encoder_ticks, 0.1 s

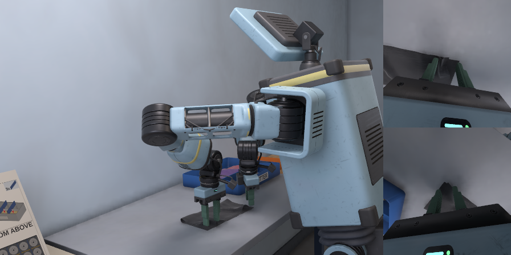R joints 105 4 -119 116 -103 79 -109, 297 -36 39, 12 -23 -97, -67 70 -25, 27. L joints 107 41 -126 127 -109 61 -96, 322 185 28, 0 -1 -100, 10 99 -1, 44. Torso joints 495. Base. Camera -451 1272 534, 60 -78 -14, -79 -60 -5
3238,2095,697,3367,879,2942,808,27,3270,2516,612,3493,808,2747,954,44,495,0,0,2048

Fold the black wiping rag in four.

3245,2150,731,3388,926,2923,804,32,3296,2528,624,3511,836,2763,946,48,495,0,0,2048
